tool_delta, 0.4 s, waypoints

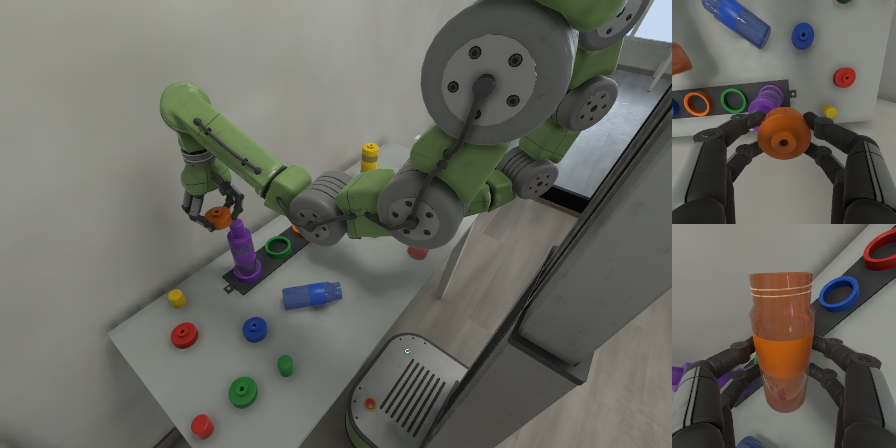R -10 627 682, -65 54 53, 75 58 33, 50, tips 19 -33 146, 18 33 146, -18 33 146, -18 -33 146. L -256 506 554, 0 100 0, -73 0 -69, 39, tips 19 27 145, 18 -27 146, -18 -27 145, -18 28 146. Base. Camera 1507, 2 69 73, 100 -2 0

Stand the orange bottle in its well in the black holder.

R525496535513525447485t500527491i500461485m500461485r500539485 L463403500500499471486t499475491i503537484m502536484r502463483 B500500500
